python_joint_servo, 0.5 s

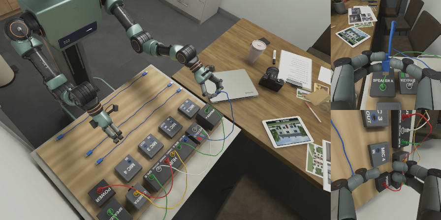R joints 41 0 98 0 -100 0, 684 -241 170, 63 0 -78, 78 0 63, 20, tips 0 -19 130, 12 18 130, -12 18 131. L joints 60 -3 58 -3 -54 92, 869 214 236, 90 0 -44, 0 -100 0, 7, tips 0 14 129, 12 -8 130, -12 -12 130. Torso joints 555. Base. Camera 1035 -421 1006, -31 44 -84, 74 67 8
right.servo_j([0.722, 0.006, 1.714, 0.003, -1.749, -0.001])
right.gripper.move(0.020)
right.move_thumb(0.000, -0.019, 0.130)
right.move_index(0.012, 0.018, 0.130)
right.move_middle(-0.012, 0.018, 0.131)
left.servo_j([1.043, -0.046, 1.017, -0.059, -0.938, 1.603])
left.gripper.move(0.007)
left.move_thumb(0.000, 0.014, 0.129)
left.move_index(0.012, -0.008, 0.130)
left.move_middle(-0.012, -0.012, 0.130)
torso.move(0.555)
base.move(0.000, 0.000, 0.000)

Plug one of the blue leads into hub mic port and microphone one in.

right.servo_j([0.726, -0.004, 1.702, -0.009, -1.745, -0.004])
left.servo_j([1.048, -0.040, 1.002, -0.051, -0.929, 1.601])
left.gripper.move(0.000)
left.move_thumb(0.000, 0.002, 0.122)
left.move_index(0.012, 0.002, 0.124)
left.move_middle(-0.012, -0.002, 0.125)
base.move(-0.040, -0.090, -0.067)
